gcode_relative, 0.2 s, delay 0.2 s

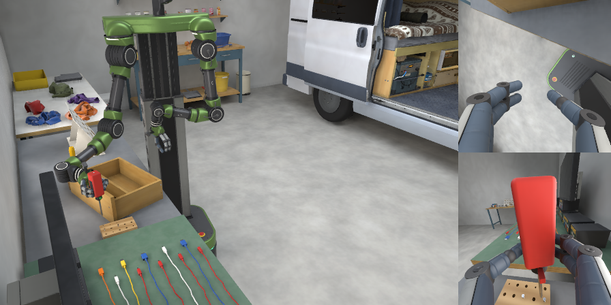R 606 -435 228, 95 31 -9, 31 -95 1, 34, tips 0 -23 142, 12 29 148, -12 29 148. L 137 -57 152, 43 19 -88, -79 -40 -47, 39, tips 0 29 145, 12 -28 147, -12 -28 147. Base. Camera 2064 -385 1045, -84 32 -43, 36 93 -1

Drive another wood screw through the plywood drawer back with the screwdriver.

T1 G91 G1 X0.2 Y-0.1 Z-12.3 A0.0 B0.0 C0.0 S19.2
T2 G91 G1 X0.0 Y0.0 Z0.0 A0.0 B0.0 C0.0 S39.7
